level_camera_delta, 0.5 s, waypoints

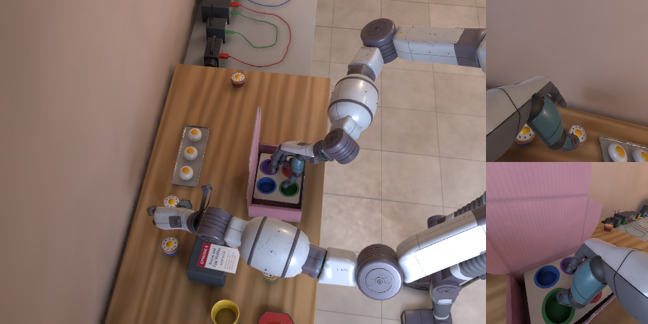R 106 1513 953, -38 87 -30, -59 2 80, 27, tips 23 25 153, 22 90 155, 9 56 79. L -239 1474 821, -16 71 68, 97 0 23, 48, tips 22 -11 153, 22 -104 155, 8 -55 93. Base. Camera 1582, -1 83 55, 100 1 0

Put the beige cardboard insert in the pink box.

R497540501501498501485t501509499i501491499m500499501 L500499500500499500501t500500500m501500500 B500500499
